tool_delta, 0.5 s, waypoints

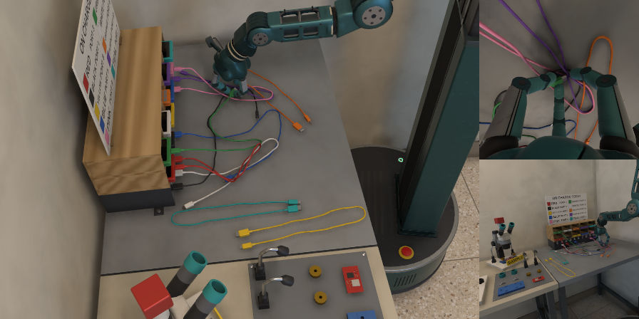R -83 1033 1075, -5 98 20, 98 2 18, 23, tips 0 -15 152, 26 15 153, -13 7 152. Base. Camera 1058, -5 78 62, 100 6 0

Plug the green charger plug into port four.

R497496475500500500502t500495500i500500500m501499501
